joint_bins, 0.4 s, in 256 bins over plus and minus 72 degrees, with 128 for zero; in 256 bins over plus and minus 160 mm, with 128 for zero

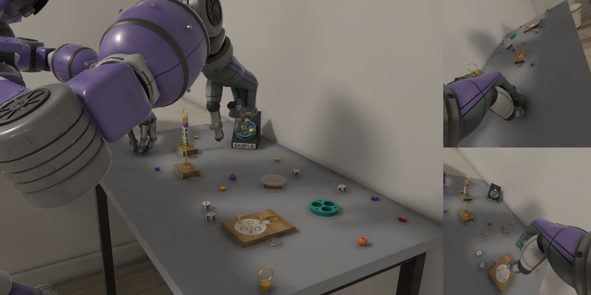R joints 115 85 -56 124 93 -75 17, 450 -296 990, 0 0 -100, 92 39 0, 22, tips 15 21 124, 15 73 125, 6 43 74, -10 40 66. L joints 110 73 -87 132 73 -48 10, 430 159 815, 0 0 -100, -62 78 0, 5, tips 15 -34 125, 24 -53 126, 6 -55 125, -10 -41 64. Torso joints 303. Base. Camera 98 -922 1214, 45 83 -34, 88 -47 0

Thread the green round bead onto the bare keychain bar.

128 128 128 128 128 128 128 61 128 128 128 128 128 128 128 128 128 128 128 128 135 123 135 132 130 116 143 0 128 128 128 128 128 128 128 129 128 128 128 125 128 128 128 128
